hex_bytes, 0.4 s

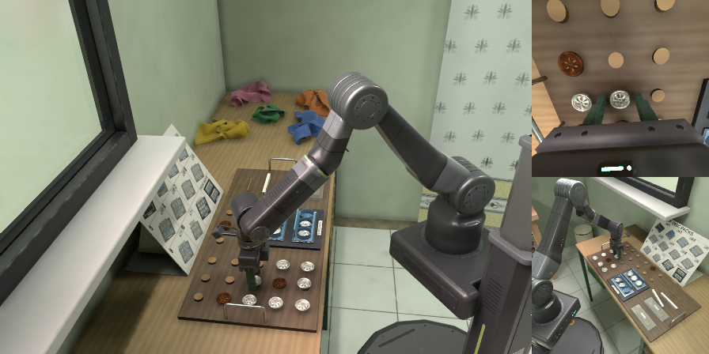R -74 907 930, 0 100 0, 16 0 99, 52. Base. Camera 938, -3 53 84, 100 5 0

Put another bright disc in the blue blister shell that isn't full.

8028057F0800800800AF0800800800
